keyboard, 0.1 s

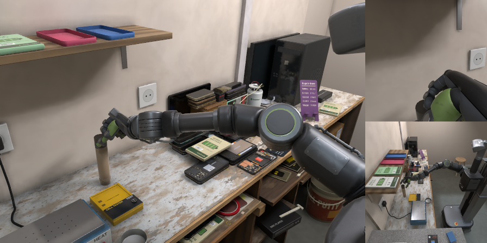R -232 420 758, -78 63 3, -9 -15 98, 42, tips 15 5 113, 22 39 87, 8 87 117, -12 44 58, -25 42 54. Camera 1363, 1 44 90, 100 -2 0

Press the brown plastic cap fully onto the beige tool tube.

> d19 r5 x4 thumb 0 2 0
